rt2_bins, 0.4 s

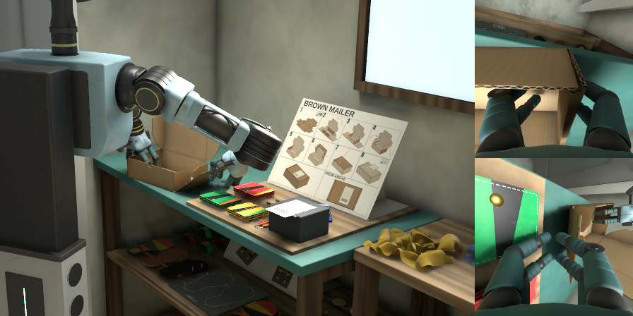R 474 -232 916, 26 68 -69, 25 64 73, 5, tips 19 -11 131, 19 10 131, -19 10 131, -19 -10 130. L 607 93 872, 21 -11 -97, 37 93 -2, 44, tips 19 30 131, 19 -30 131, -19 -29 131, -19 30 131. Base. Camera -1336 -968 1561, 90 34 -28, 35 -94 2

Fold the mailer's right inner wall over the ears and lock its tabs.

0 136 147 144 140 125 128 207 128 124 128 128 132 128 128 133 128 128 124 128 128 128 128 128 128 128 122 128 128 128 128 128 128 128 128 128 128 128 128 128 128 128
